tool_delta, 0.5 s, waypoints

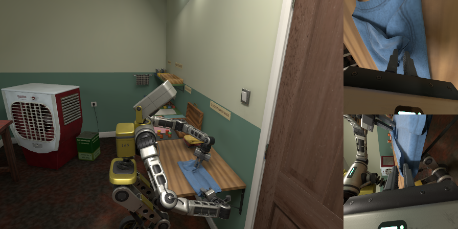R 202 796 1020, -35 17 92, 35 94 -4, 13. L 195 790 1285, -35 94 -1, 91 34 -22, 14. Base. Camera 1570, 1 31 95, 100 -3 0

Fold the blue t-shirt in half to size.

R498503480499502500503 L497522489487501507504 B500500500
